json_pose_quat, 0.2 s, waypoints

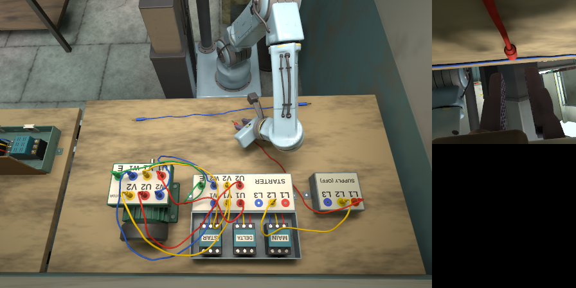R 78 -359 38, -50 55 -67, -74 -67 0, 20. Base. Camera 13 -753 779, -3 40 -92, 100 -1 -4
{"arm": {"position": [0.078, -0.359, 0.038], "rotation": [0.164, -0.833, 0.373, 0.373], "gripper": 0.020}, "base": [0.000, 0.000, 0.000]}

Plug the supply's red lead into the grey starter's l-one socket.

{"arm": {"position": [0.071, -0.355, 0.023], "rotation": [0.165, -0.833, 0.376, 0.372]}}
